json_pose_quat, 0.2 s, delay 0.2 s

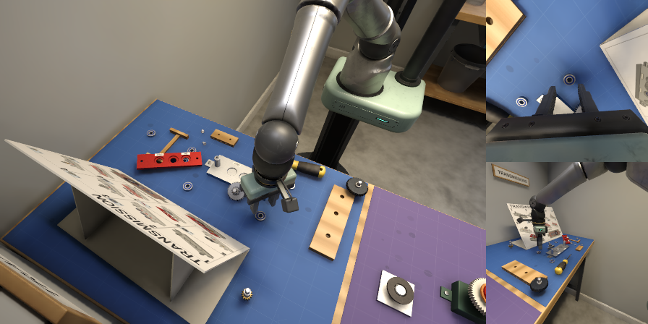R 650 -99 910, 0 0 -100, 80 -60 0, 39. Camera 977 -17 1496, -56 -25 -79, -45 89 5
{"arm": {"position": [0.650, -0.099, 0.910], "rotation": [0.000, 0.895, 0.446, -0.001], "gripper": 0.039}}

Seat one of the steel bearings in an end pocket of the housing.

{"arm": {"position": [0.656, -0.097, 0.896], "rotation": [0.000, 0.891, 0.453, 0.001]}}
